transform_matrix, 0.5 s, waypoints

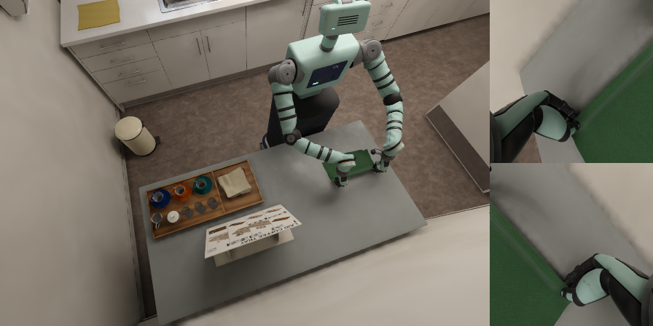R 540 -51 864, -32 0 -95, 95 -1 -32, 1, tips 12 33 104, 18 45 105, 4 46 105. L 542 190 862, -32 0 -95, -95 1 32, 0, tips 14 -39 101, 18 -51 106, 4 -44 103. Base. Camera 757 -658 2066, -38 12 -92, 33 94 -2
right matrix: 0.010 0.946 -0.323 0.540 1.000 -0.011 0.000 -0.051 -0.003 -0.323 -0.947 0.864; gripper: 0.001; thumb: 0.012 0.033 0.104; index: 0.018 0.045 0.105; middle: 0.004 0.046 0.105
left matrix: -0.008 -0.946 -0.324 0.542 -1.000 0.009 0.000 0.190 0.003 0.324 -0.946 0.862; gripper: 0.000; thumb: 0.014 -0.039 0.101; index: 0.018 -0.051 0.106; middle: 0.004 -0.044 0.103
base: 0.000 0.000 0.000

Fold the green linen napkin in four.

right matrix: 0.010 0.985 -0.174 0.552 1.000 -0.010 0.002 -0.051 0.000 -0.174 -0.985 0.866; gripper: 0.022; thumb: 0.013 0.021 0.105; index: 0.017 0.057 0.105; middle: 0.003 0.057 0.106
left matrix: -0.012 -0.984 -0.180 0.555 -1.000 0.013 -0.004 0.190 0.006 0.180 -0.984 0.865; gripper: 0.025; thumb: 0.013 -0.022 0.104; index: 0.018 -0.057 0.105; middle: 0.003 -0.061 0.106
